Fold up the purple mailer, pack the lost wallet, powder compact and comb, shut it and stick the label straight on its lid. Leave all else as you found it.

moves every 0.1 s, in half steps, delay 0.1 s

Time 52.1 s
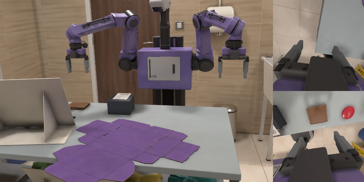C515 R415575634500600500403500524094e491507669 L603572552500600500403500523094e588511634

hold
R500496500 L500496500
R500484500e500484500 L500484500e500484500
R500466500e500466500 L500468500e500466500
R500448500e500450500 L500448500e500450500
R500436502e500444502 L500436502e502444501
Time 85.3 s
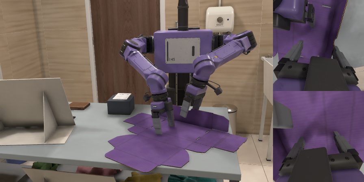C515 R526622530514598489439500421093e489544611 L552607536476596511564507577094e626537585

L471528460
L474532463
L480534470
L486528479
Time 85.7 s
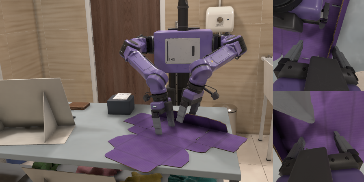C515 R526622530514598489439500421093e489544610 L547610530476596511564507577094e615543586

L501504498
L517482516
L530470536e591454485
L539466548e605452492
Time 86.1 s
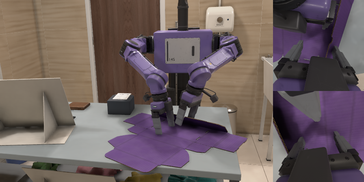C515 R526622530514598489439500421093e489544610 L547611529476596511564508577094e613544586

L545476557
L552486557
L576492547493498498500
L602492530484496496473
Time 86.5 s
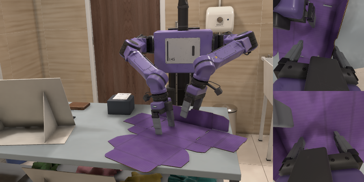C515 R526622530514599489439500421093e489544610 L554607538475596509563509577094e630536585

L624494508476492496500e626462532
L630500492474492494460e621480538
L631504481474492494473
L632506477474492494500
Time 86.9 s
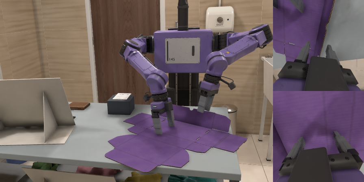C515 R526622530514599489439500421093e489544610 L572606541477597497561517578049e650530590

L632506477474492494500
L625508479476492494500
L589506484484494494500
hold
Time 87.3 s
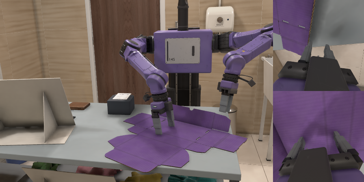C515 R526622530514599489439500421093e489544610 L594607538480596481558527577040e667529598

L513502495498500499500
hold
L500502498
hold
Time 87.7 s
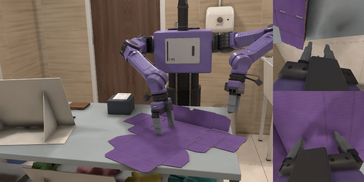C515 R526622530514599489439500420093e489544610 L600607537482596477557529577040e671530601

L498512490496502501500
L492532477491504506500e500526494
L489550466486508510500
L487560458483508513500
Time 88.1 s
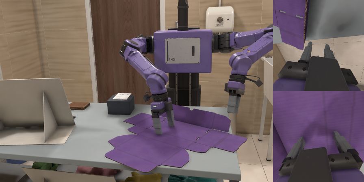C515 R526622530514599489439500420093e489544610 L600608536481595475558531575040e671530601

L483548459484508512500
L478524462
L470500470495502503507
L461486477
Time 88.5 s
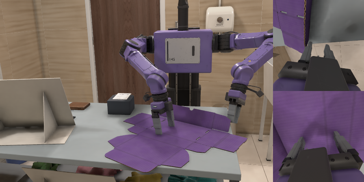C515 R526622530513599490439500420093e489544610 L597616530474591469559541570040e670536599

L451484487500500500513
L441484496
L435484504500500500506
L432486509e463490483
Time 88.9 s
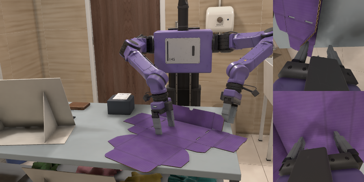C515 R526622530513599490439500420093e489544610 L590614527474591468559541570060e664534595

L436488514e465494484
L440490517
L448494521500502502492
L457498525
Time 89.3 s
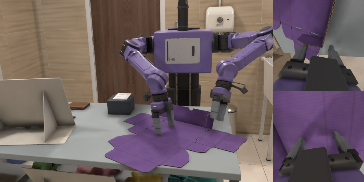C515 R526622530513599490439500420093e489544610 L579611529474591468559541570066e658533592

R501494504499500502500 L470504530500500500487
R496452507494502508500 L485508529500500500500
R491416523489502515500 L496510526500500500484
R486392551488504517500e445388535 L504510524
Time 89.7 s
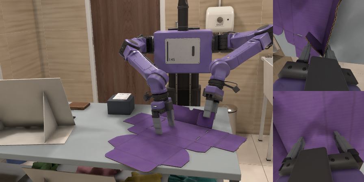C515 R527621531512599489439499420094e489542611 L573611534474591468558542570045e655531592

R487410586488504519500e439388546 L505506521500500500490
R487438613488506519500e439396554 L503504514500500500490
R489466627491504521473e449404560 L501504504502500500489
R489480635491504521500e463412559 L500502500
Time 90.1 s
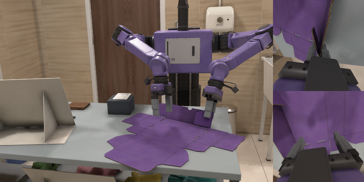C515 R524605542501598481438486423094e479524618 L574613537473591468558542569020e656531592

R491486636491504521460e477418557
R492488638491506521473e487422557 L500502502500500500497
R497494637491506521500e504428549
R507504634493506520500e523434535
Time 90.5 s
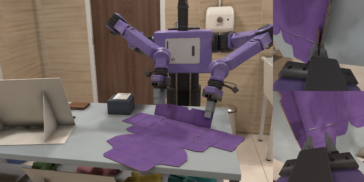C515 R522602564490596474439473426040e473509627 L574613537473591468558542570008e657531592

R527522623491504521500e558446510 L500502500
R552544607491506521500e598464479
R551566572492504518500
R527582526
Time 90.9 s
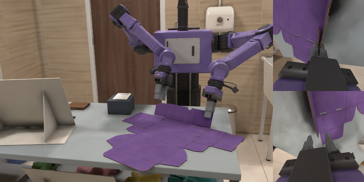C515 R526605585478592469440462429040e481500631 L574613537473591468558542570008e657531592

R496572491
R479540472
R477506467500500498507
R486486460e478506501
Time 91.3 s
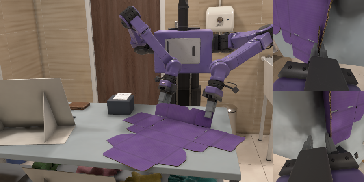C515 R528616587473591468441458431040e491503624 L574613537473591468558542570008e657531592

R496480451500500500514
R508480442
R515482436500500500505
R521484437
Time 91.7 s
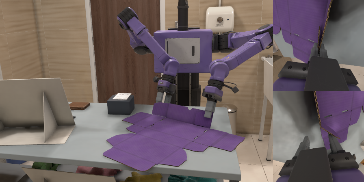C515 R527614579473591468441458431061e489504624 L574613537473591468558542570008e657531592

R526486440
R529488443e518520483
R531492451498500500492e520522483
R536498462
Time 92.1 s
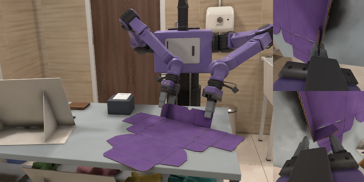C515 R531611569473591468441458431066e492507621 L574613537473591468558542570008e657531592

R535502477500498500487
R532506490500498500500
R527508501500500500485
R524510506
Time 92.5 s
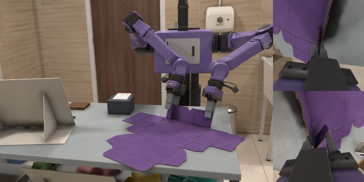C515 R536611564473591468441458431045e496510619 L574613537473591468558542570008e657531592

R518508506
hold
hold
hold
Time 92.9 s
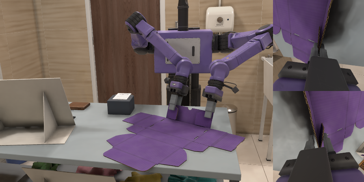C515 R540613565473591468441458431030e499510618 L574613537473591468558542570008e657531592

R500500502500498498478
hold
hold
R498500500500500500500
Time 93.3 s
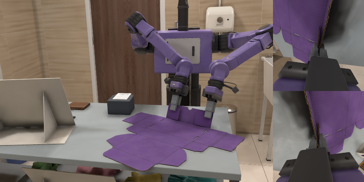C515 R540613565473591468441458431011e499510618 L574613537473591468558542570008e657531592

hold
hold
R490500501500490500500 L499502511500492498500
R478500501500480500500 L498502523500482498500
R469500502500472500500 L494502534500474498500
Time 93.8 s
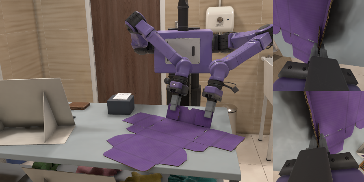C515 R539613565474591467442458430011e498510618 L574613538474591467556542571008e657531592

R466500504502470501500e445502510 L491502539500472498500e489484499
R464500505502470501500 L490502544500472500500
R465500509502470501500 L489502546502472500500
R466502511500470502500 L486504551502472500500
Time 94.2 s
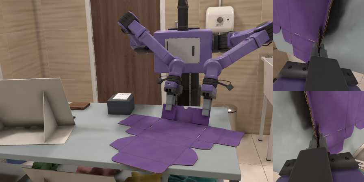C515 R534613566480591463455458421011e490510620 L572612544480591463543542579008e655527592

R465502515500470500500 L485504555502472500500
R464500519500470502500 L482504560500472500500
R464500521502470501500 L479502565500472500500
R463500526502470501500 L478502567501472498500e457480494
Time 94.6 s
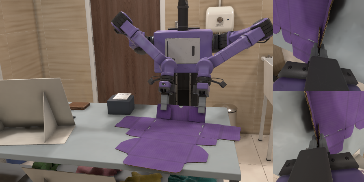C515 R528613568487590460469457415011e481510623 L569612554486591460529542586008e650524592

R464502530502472501500 L477504572501474498500
R473500540500478502500 L480504569502482500500
R481500546500488502500e465498525 L485504562
R491500537e481498515 L492504543
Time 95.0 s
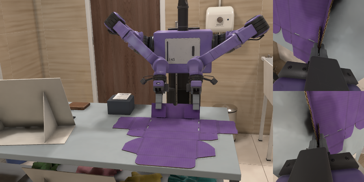C515 R522613574493590458482457411011e471509629 L566612565493591458517542589008e642520591

hold
hold
hold
R493496487 L503498487
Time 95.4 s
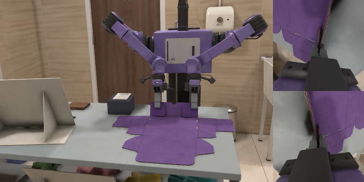C515 R521612577493590458482457411011e468509631 L565612569492591458516542589008e641518591

R481490480502498501510 L510492475502502500513
R455484485 L535486468
R435480504500500500528 L561480479500502500536e571498519
R435468537500500500500 L574466508e584488532
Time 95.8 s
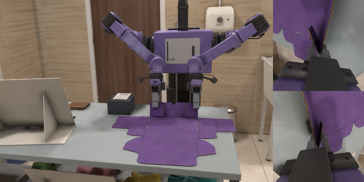C515 R517611575493591459483458411036e467509632 L568611565492591459517541590036e643518591

R448454556500502500517 L570452532500498500516e580480540
R469446541503514497500 L544446526505484503500e550472533
R483448506508530492516 L520448499510470506516e520474522
R488464468509542487500 L499464465514458507500e488482503
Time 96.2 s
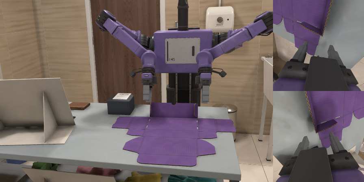C515 R509603582492591459479458411080e458506644 L578604569493591460513541590080e656516597

R488480443511546487512 L492480442517456508512e474492494
R486492436511546487500 L488492435517454508500e467500486
R486496436511546487500 L488496435515454509500e467504484
R486498437511546485500 L488498437515454509500e465508482
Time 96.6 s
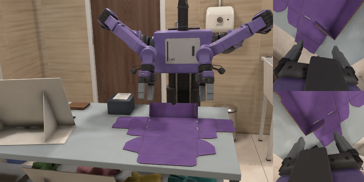C515 R507600573490594468454467418094e461504643 L577600560498594467487532594094e654514597

R486500437509544485500 L488498437513454509500e465510482
R486502436509544485500 L490500435513456509500
R486502436509544485500 L488500435513456509500
R486500436509546485500e523526461 L490502435515456511500
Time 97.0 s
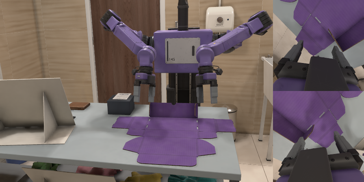C515 R504600563490597476431476431094e465506636 L575600549501597475461524589094e647515594

R486500436509546485500 L490502436515454511500
R486502436509546485500 L490504436515454511500
R486508436509544485500 L488506437513454509500
R486514437509544487500 L488514437513456509500
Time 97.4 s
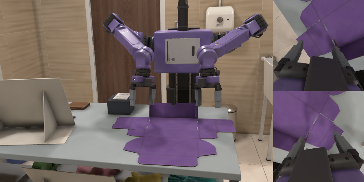C515 R502600552493599484414486451094e469511629 L574601538501599484438513577094e641518591

R487520441509544487500 L489520439513456509500
R488528445509546485500 L490528443515456509500e454548481
R489536447509546485500 L491534447515454511500e454552483
R490542451509546485500 L490542451515454511500e455560485
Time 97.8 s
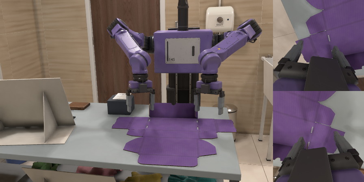C515 R500604542498600491403496475094e475517622 L572604528499600492419504559094e633524588

R491546455509544487500 L491546455513454509500
R491548457509544485500 L491548457513454509500
R492546461509542487500 L492546461513458509500
R495534472506530490500 L495534472508470506500
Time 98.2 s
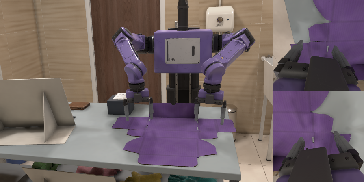C515 R499612534505600497400505501094e481529615 L571612521494600500406495535094e624534585

R499518486503516495500
hold
hold
hold
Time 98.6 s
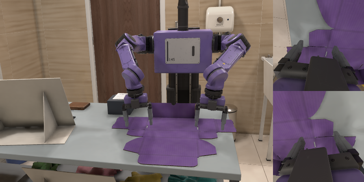C515 R498615531508600499401508512094e485536612 L570615518492600502404492525094e619540585

hold
R490524494 L491522496500498500500
R482542492 L483542496
R482550492 L481550499
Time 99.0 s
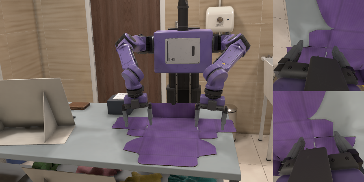C515 R497616531508600498401508512094e485536612 L570616518492600502403492525094e619540585

R490538494 L487538499
R505522497498498500500 L488520501
R516508498 L486506503
R518500498 L486498503
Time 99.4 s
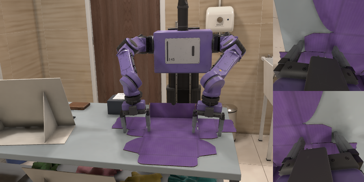C515 R496622530507600498401507511094e487542611 L567622517492600501403492524094e614545586

R514494497498500499500 L490494501498500500500
R509492496485502500500 L493490498487498505500
R508488498471502501500e444438524 L494488500472498511500
R508488500459504500500e437424535 L493488504463496516500e583428494
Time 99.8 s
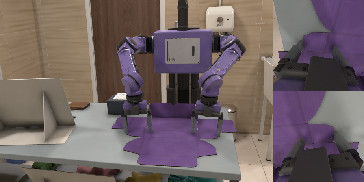C515 R497622529506600494401507512094e487541611 L566622517492600498403493524094e614544586

R509488502456502499500e445430535 L493490506461496516500e572436500
R509492502468504498500e467450525 L491492506472496513500
R508496500484506496500 L492496502486494510500
R506496492496516493500 L493496496498486509500
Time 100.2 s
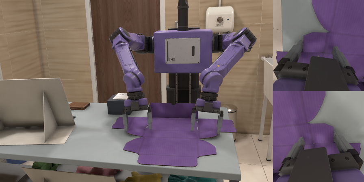C515 R497620530505596473401509512094e478529616 L566620517486596477403491523094e626534585

R503496489502522491500 L493496489504478507500
R505496488512514497500 L491496490512486499500
R508496492521498503500 L491496496520502489500
R513490495520490505500 L488488501518510489500
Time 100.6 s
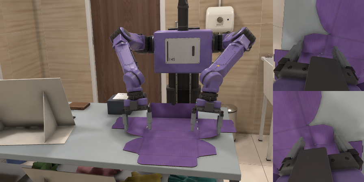C515 R497620528504597475403510522094e478529616 L566620516487597479401490514094e625533585

R516480496 L484480504
R518470498503496497500 L483470504
R522462499500498492500 L479462507501502506500
R524458498499500488500 L477458508503502512500
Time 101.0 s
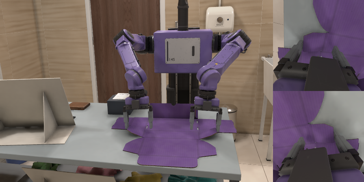C515 R498616528503598483402506518094e483531614 L564616516491599485402494517094e620536585

R524458498498500484491 L475456506504502517491
R526458496497500480500 L474458504505500519500
R532464494497498478489 L470464505505500521488
R533474494497500478500 L467474506505500519500
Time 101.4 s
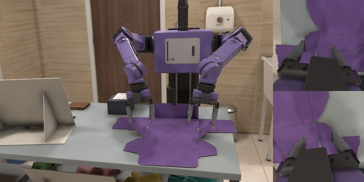C515 R502609527511598482403514518075e481528615 L561609517483598487403486518074e621533586

R537486493497500480488 L463486507503500520489
R540502494496500484500 L459502508502500518500e501516498
R542516494497500486488 L459516508501500514487e495524497
R546528493 L457528509502500508500
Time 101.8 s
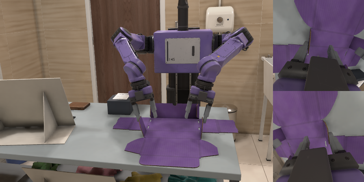C515 R508607526521596480405525517051e480529616 L554607518473596489405475517051e622533586

R547534490499500496493 L455534509501500504494
R545538491 L455538509
R537540493 L463540507
R528544495 L472544505
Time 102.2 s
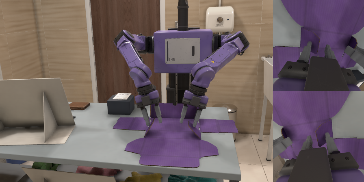C515 R515613525523595479405527517044e483532614 L547613519471595490405473517044e618538585

R517544496 L484544502
R508534498 L492534500
R502520500 L498520500
L500510500
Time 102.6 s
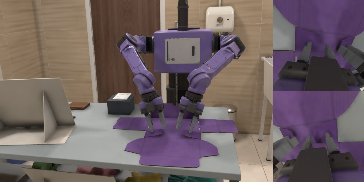C515 R518619524523595479405527517044e487537612 L544619520470595489405473517044e614542586

hold
R500508500502500500500
hold
hold
hold
